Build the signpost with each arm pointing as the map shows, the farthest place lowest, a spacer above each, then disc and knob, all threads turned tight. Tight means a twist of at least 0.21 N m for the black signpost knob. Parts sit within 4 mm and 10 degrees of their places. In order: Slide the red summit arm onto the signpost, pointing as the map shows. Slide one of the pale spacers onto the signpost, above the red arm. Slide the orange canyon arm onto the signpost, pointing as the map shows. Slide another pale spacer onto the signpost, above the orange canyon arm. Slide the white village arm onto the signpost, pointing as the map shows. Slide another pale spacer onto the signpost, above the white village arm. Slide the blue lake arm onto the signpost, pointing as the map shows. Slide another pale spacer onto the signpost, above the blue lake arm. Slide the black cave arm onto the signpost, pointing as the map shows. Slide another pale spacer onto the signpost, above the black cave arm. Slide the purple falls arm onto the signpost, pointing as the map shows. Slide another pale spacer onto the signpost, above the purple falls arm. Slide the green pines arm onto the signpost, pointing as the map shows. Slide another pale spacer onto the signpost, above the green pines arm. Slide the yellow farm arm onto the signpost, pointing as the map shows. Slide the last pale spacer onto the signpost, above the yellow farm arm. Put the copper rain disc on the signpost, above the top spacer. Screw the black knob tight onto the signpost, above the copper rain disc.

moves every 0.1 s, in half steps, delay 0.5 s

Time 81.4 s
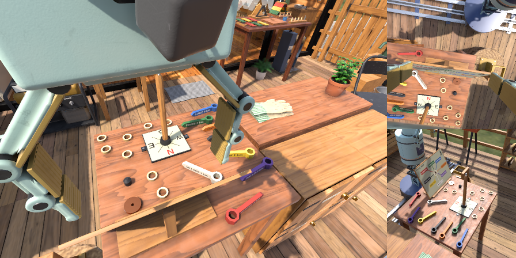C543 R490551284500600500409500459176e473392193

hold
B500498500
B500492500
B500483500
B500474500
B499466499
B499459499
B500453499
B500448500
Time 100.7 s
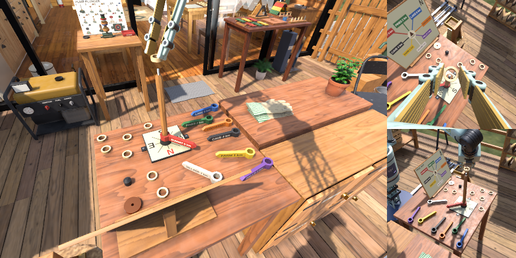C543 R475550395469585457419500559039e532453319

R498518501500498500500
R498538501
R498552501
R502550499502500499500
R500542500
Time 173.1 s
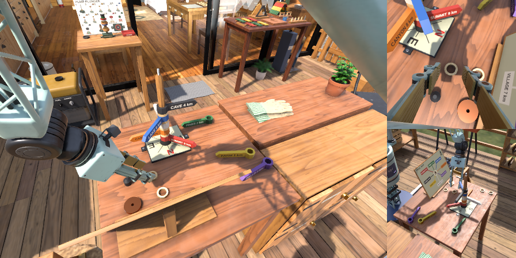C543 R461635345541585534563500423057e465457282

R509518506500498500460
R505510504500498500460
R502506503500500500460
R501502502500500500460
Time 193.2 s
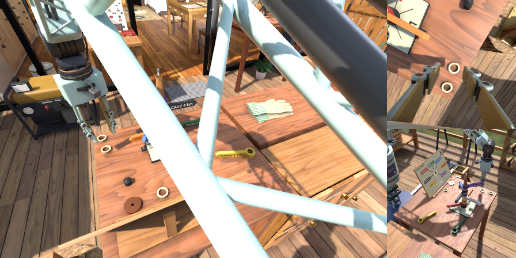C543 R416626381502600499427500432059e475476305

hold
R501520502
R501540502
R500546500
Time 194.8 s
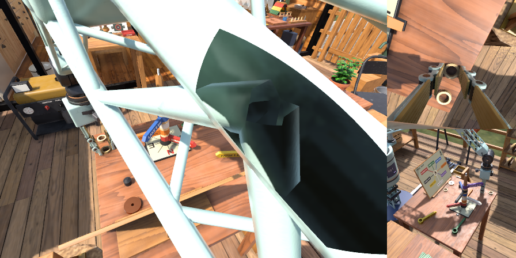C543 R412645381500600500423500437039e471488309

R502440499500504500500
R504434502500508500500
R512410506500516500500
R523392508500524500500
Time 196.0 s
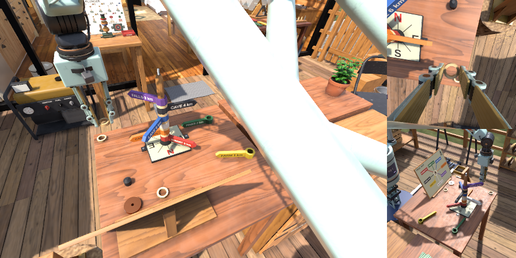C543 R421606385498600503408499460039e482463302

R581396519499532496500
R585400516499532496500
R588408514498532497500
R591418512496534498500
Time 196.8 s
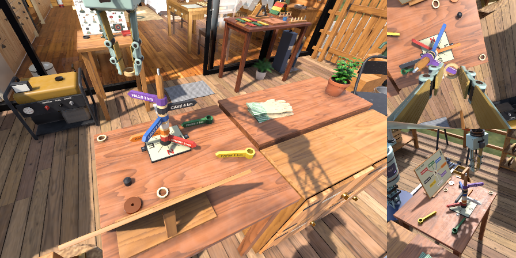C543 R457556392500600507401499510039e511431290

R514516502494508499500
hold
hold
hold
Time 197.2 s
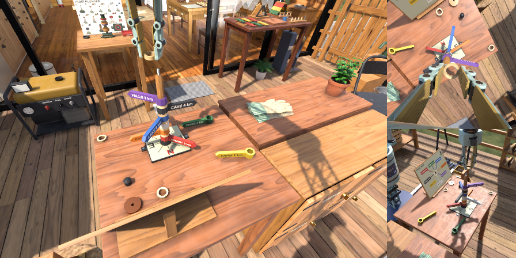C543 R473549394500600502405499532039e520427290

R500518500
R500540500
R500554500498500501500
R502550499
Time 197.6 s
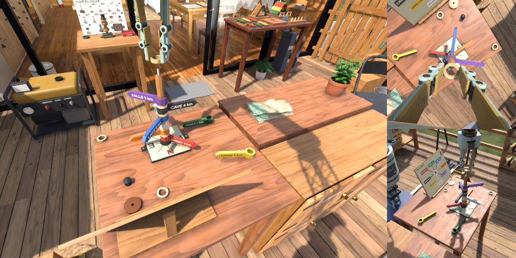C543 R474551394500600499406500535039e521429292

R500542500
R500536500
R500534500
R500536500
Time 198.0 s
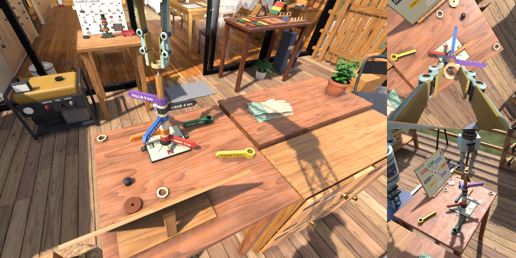C543 R474558394500600499406501535039e520431294

R500552500
R500566500
R500562500
R500544500
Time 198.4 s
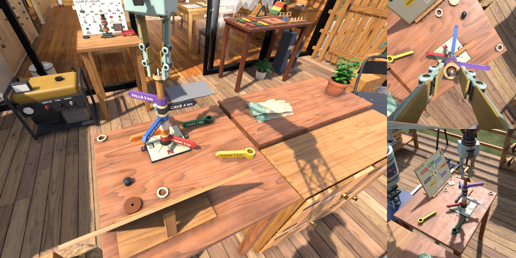C543 R474567394500600499406500535039e519434297

R500526500
R500522500501500502517
R502514499
hold
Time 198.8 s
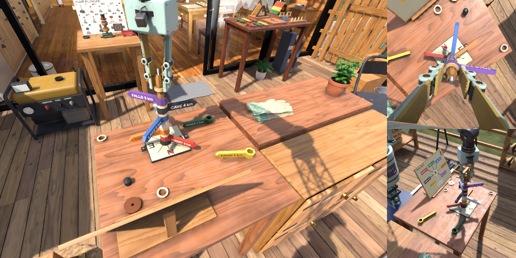C543 R474580394500600498406501535039e517438301

hold
hold
hold
R500480500
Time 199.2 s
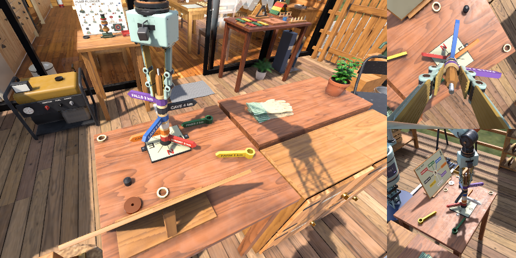C543 R474584394499600499406500535040e517439302

R500460500
R500444500
R500442503499504498500
R504430509499512498500
R511424519500518500500
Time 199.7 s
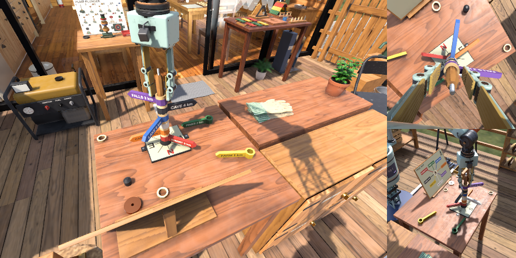C543 R475584394499600499406500535056e517439302

R520442532500520500500
R526470548500520500500
R538510564502522499500
R549542573502522499500
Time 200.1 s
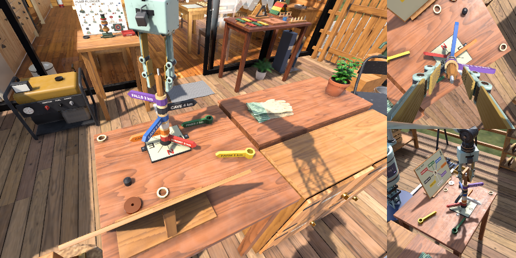C543 R475572394499600499407500537056e519434298

R554570577502522499500
R560588575503520498503
R561596567503520498500
R561600560504520499500
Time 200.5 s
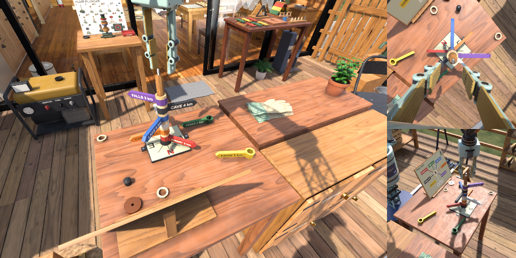C543 R479561402499600500414499551056e522437301

R562604554504520499500
R567602546504522499500
R571606538504526499500
R573606527504530499500
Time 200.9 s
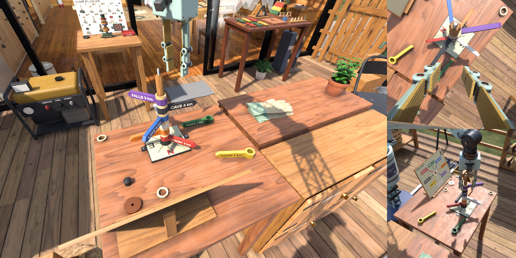C543 R492576418501600499423501564059e526451316

R572606516504534499500
R567606509503536500500
R555600505503532500500
R539586504503524500500
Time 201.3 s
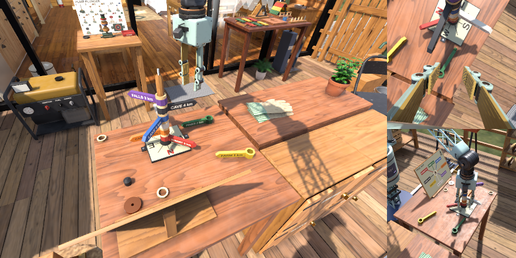C543 R504595428501600499433501574059e531462325

R521562502503516500500
R513542501502510499500
R504520502
R501506502
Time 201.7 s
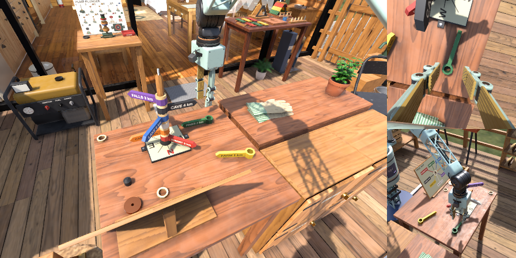C543 R521621432501600499456501590059e540476335

hold
hold
R499514498
R500528500
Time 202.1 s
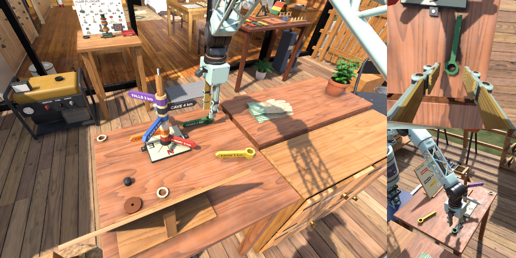C543 R525633433500600499466501594059e541481338

R500542500
R500542500
R500534500
R500524500501500502460
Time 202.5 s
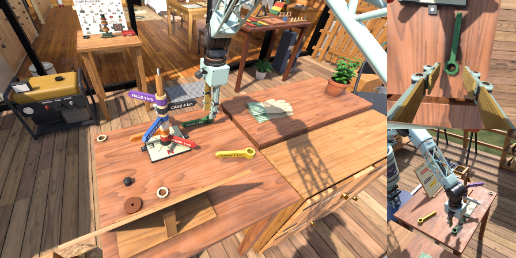C543 R525634433500600500466500594059e541481337

R500512500501500502460
R500504500500500500460
R500502500500500500460
R500500500500500500460
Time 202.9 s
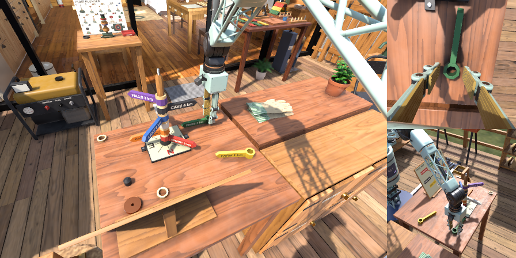C543 R525643433501600500466501594059e541487340

hold
hold
hold
hold
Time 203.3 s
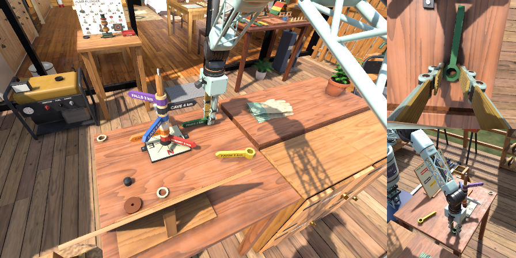C543 R525645433500600500466500594039e541488340

R500480500
R500460500
R500438500500502500500
R498428501498504501500
R494404499496502505500
R488384501495496511500
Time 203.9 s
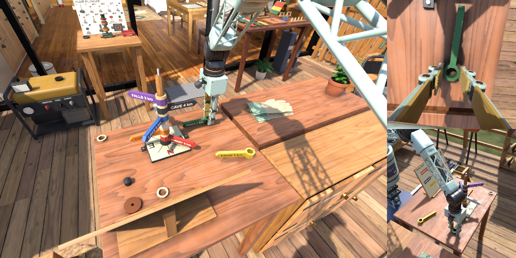C543 R525644433500600500466500594039e541488340

R481372497491482516500
R470370492488468518500
R458374485487454519500
R451376476487444516500
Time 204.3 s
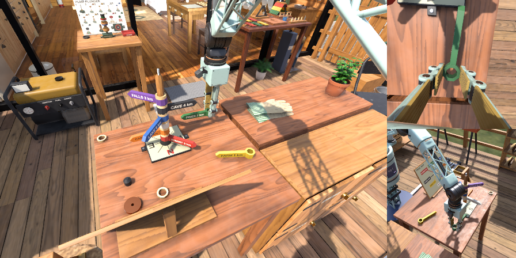C543 R525630433499600500468500595039e541480337

R443384467490438510500
R436386457492432506500
R430396449497430500500
R430400442500430497500
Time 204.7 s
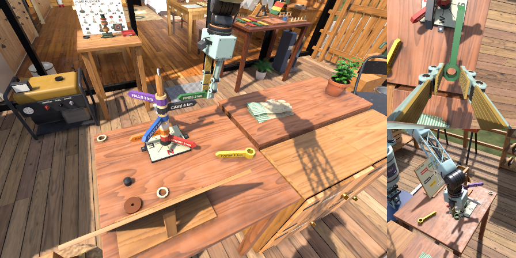C543 R518599431488599494448499585039e545466330

R424406434507428495500
R423412429514428495500
R422420423518432497500
R422430423520436501500
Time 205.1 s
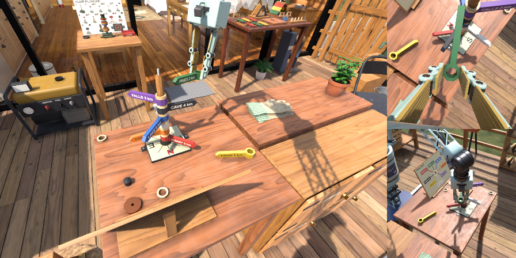C543 R505575423490598485414499550039e538459324

R431454429516444501500
R443474440510452503500
R460496460502466503500
R477510477496480501500
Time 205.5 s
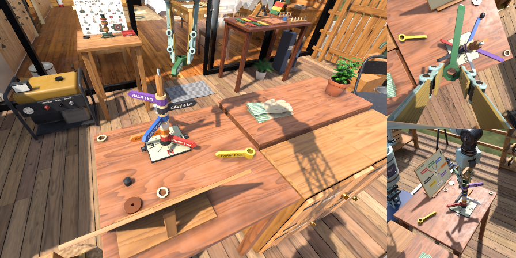C543 R491558410499600490400499505039e529446312

R490514492493490500500
hold
hold
hold
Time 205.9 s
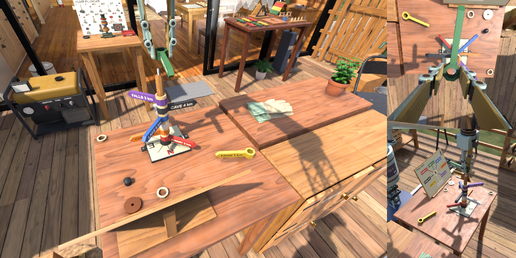C543 R477549396500600503406501466039e522428292

R500518500501500502500
R500538500
R500550500501500502500
R500550500
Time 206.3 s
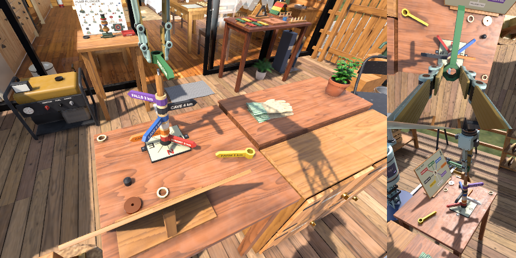C543 R475551394500600500409500459039e520428292

R500540500
R500534500
R500530500
R500534500
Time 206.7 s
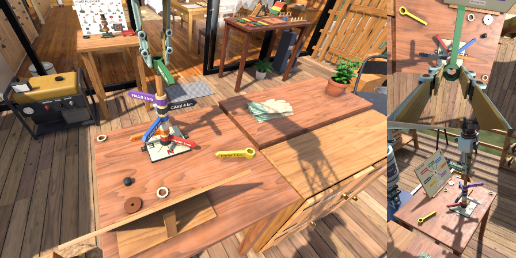C543 R474556394499600500409499459039e520429293

R500546500
R500556500
R500550500
R500538500
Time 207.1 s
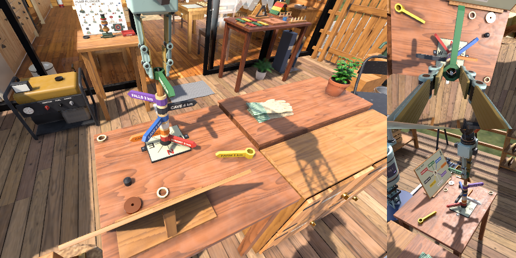C543 R475565394499600500409499459039e520432295

R500526500
R500522500501500502518
hold
hold
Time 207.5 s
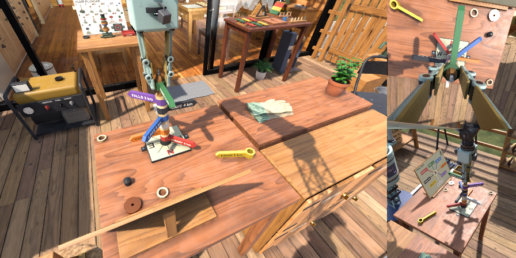C543 R474577394499600500409499459039e518436299

R500500500
hold
hold
hold
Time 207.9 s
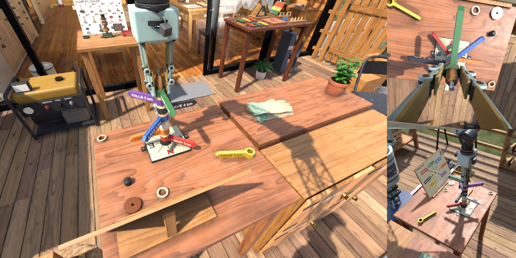C543 R475581394498600501409499459052e518437300

R500480500
R500460500
R502444499
R502442496499502498500
R508436480499506498500
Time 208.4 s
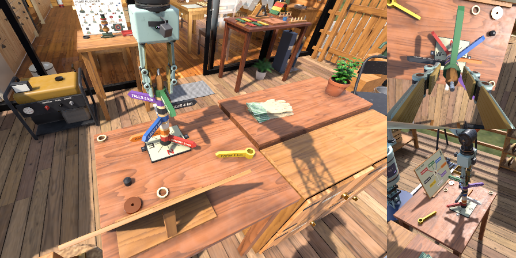C543 R475581394498600501409499459057e518437300

R516434460499508498500
R526450428497510500500
R532476407496510498500
R537504389496510498500
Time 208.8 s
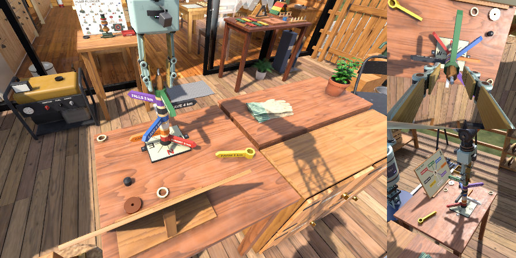C543 R475574394498600501409499459057e519434298

R533526384494508499500
R530548386493506497500
R525564392
R516582404
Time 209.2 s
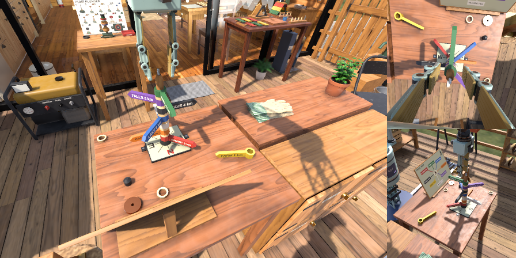C543 R478561385499600501407499465057e523424288

R508594414
R497608433496496498500
R486616452497494500500
R478622469497492500500
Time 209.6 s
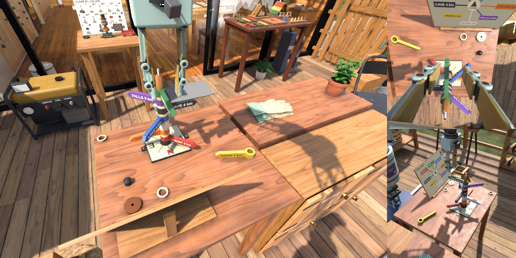C543 R485566360499600500404499471057e527413274

R476622480500490500500
R475622486501490502500
R477622484502492503500
R483608483502494503500
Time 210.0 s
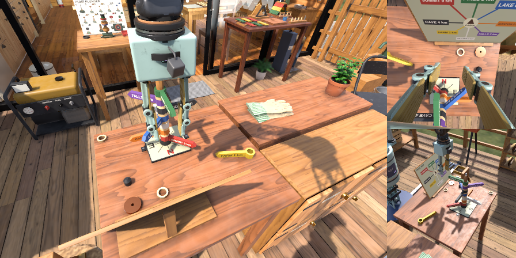C543 R486589341500600499405500469057e520416275

R487592482504494502500
R494566485
R498542490501498502500
R501518494
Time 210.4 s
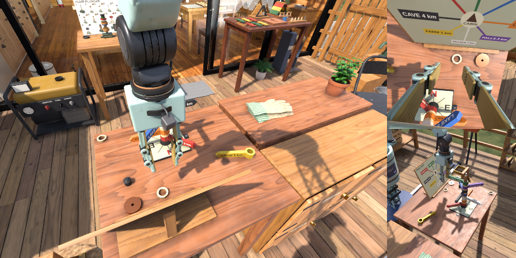C543 R481617336501600499407500463057e508431289

R499504498
hold
hold
R501520502
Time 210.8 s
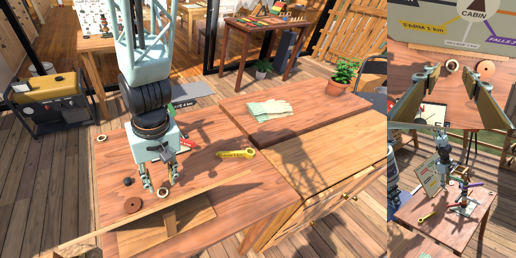C543 R478635332501600500409501459057e501441295

R501540502
R498544501
R500532500501498502460
R500518500501498502460
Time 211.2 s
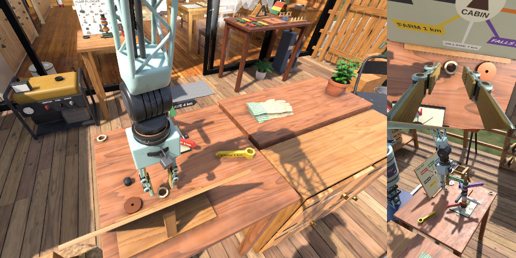C543 R478636332500600500409500459057e501442296

R500508500500500500460
hold
R500500500503500500460
R501502502500500500490
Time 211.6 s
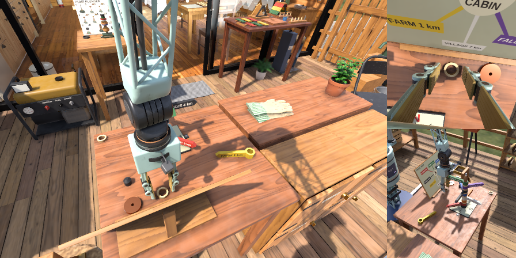C543 R478643332500600500409500459057e499447299

R500500500500500500490
R500500500500500500490
hold
hold
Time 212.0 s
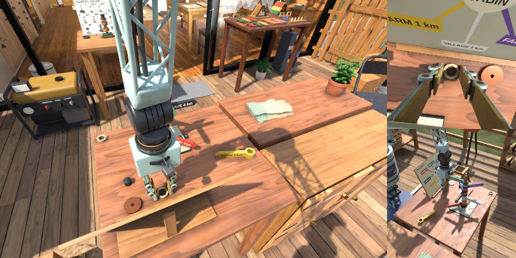C543 R478645332500600500409500459039e498448300

hold
R500482500
R500460500
R500442500500496500500
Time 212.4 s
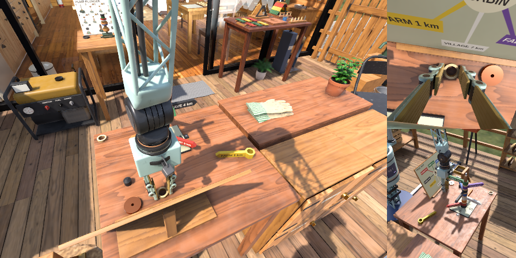C543 R478645332500600500409500458039e498448301

R497434502499492498500
R492412506497486500500
R484392516497478500500
R478382528499474498500
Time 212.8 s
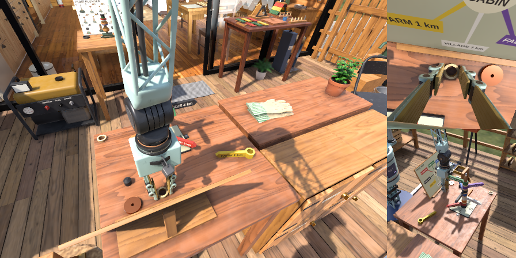C543 R478644332500600500409500458039e499447300

R472382537499474498500
R472382547499474498500
R473384556499474498500
R477386565500474500500
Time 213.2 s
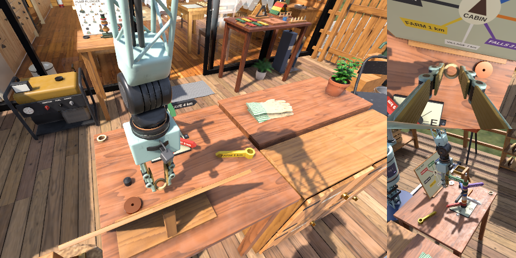C543 R477625333499600501413500451039e505432288

R483388570501476502500
R489394578501476502500
R494396582502478503500
R498402587502478503500
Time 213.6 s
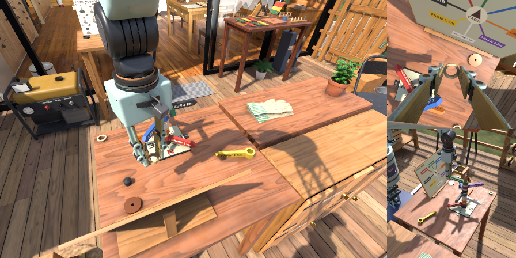C543 R472599342500600500424500435039e512422278

R505406591502478503500
R511414600504478502500
R517424601504478502500
R518448595503478500500
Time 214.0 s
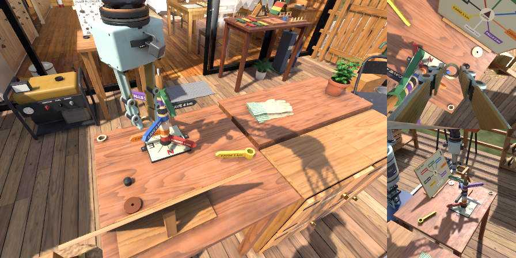C543 R469575357499600500438500422039e517418276

R518474585500480497500
R512500562502486496500
R508516539501490494500
R503514518
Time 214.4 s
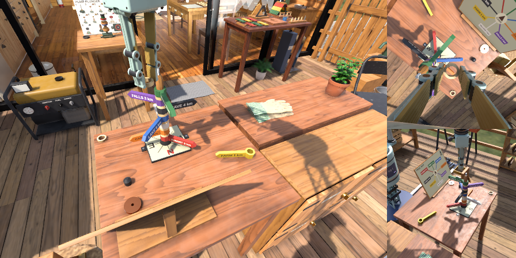C543 R471554377497600500452499412039e522420282

hold
hold
R500500500
hold
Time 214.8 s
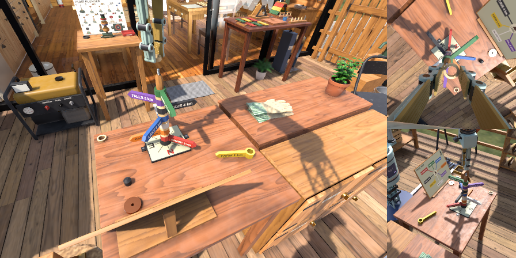C543 R474549392498600499463498407039e522427290

hold
R500520500
R502540499
R501554502
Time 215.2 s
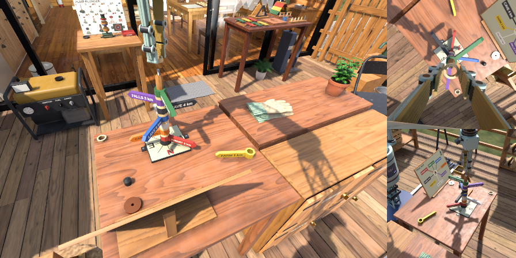C543 R474551394500600500465500406039e521428292

R501550502
R500542500
R500536497
R500532500
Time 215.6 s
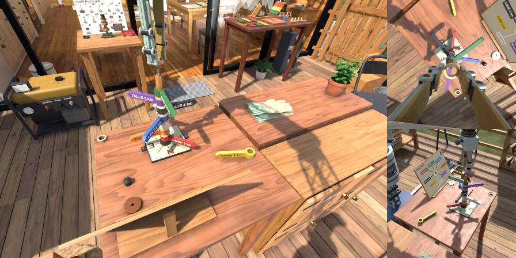C543 R474554394500600500465500406039e520429292

R498532501
R500534500
R500532500
R500528500
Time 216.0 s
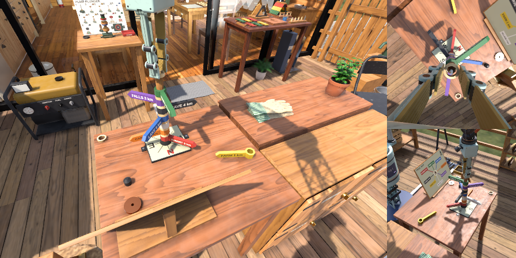C543 R475565394500600500465499406039e519432296

R500522500501500502517
R500512500
hold
hold
